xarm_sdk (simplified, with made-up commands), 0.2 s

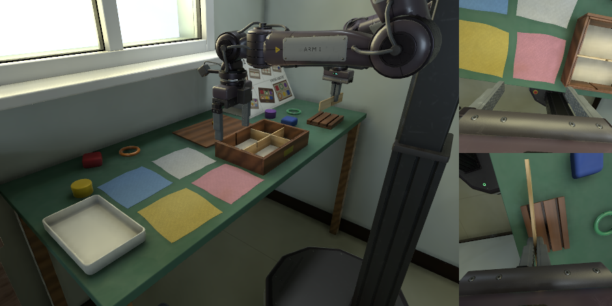R 246 -430 118, 0 0 -100, 99 -16 0, 4. L 308 220 180, 0 0 -100, 0 -100 0, 110. Base. Camera -126 826 482, 53 -72 -45, -81 -59 0
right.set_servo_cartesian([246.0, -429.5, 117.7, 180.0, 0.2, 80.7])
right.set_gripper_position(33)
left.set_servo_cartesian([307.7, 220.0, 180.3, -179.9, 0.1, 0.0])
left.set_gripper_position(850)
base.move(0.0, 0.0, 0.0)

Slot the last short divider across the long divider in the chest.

right.set_servo_cartesian([255.0, -387.4, 117.1, 180.0, 0.1, 72.6])
right.set_gripper_position(2)
left.set_servo_cartesian([308.0, 220.0, 180.2, -180.0, 0.1, 0.0])
base.move(0.2, 0.2, 0.0)
